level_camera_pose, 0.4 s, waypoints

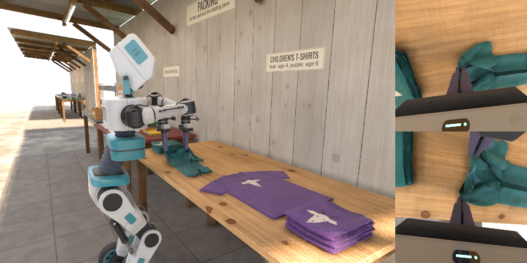R -212 425 1727, 8 99 -7, 49 -10 -86, 3. L -81 431 1786, 0 99 -11, 50 -9 -86, 5. Base. Camera 506, 0 18 98, 100 0 0
R447606682508599493549490414003 L480608697500599489550491414005 B500500500

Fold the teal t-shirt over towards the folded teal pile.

R442615690507600494550491414005 L475615705500600490550492414007
